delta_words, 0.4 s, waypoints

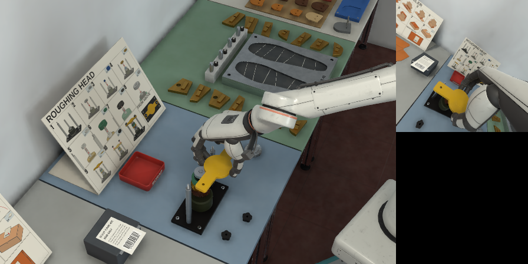R 55 1115 914, -1 100 0, -85 -1 53, 68, tips 20 23 176, 34 112 178, 8 112 178, -14 59 80, -31 59 73. Base. Camera 1350, 0 73 68, 100 0 0

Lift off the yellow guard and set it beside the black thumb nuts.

R right 48 down 50 near 37 cw 6 tipright 1 close 15t503530495i498484498m500484496r500502500l500501499 B500500500
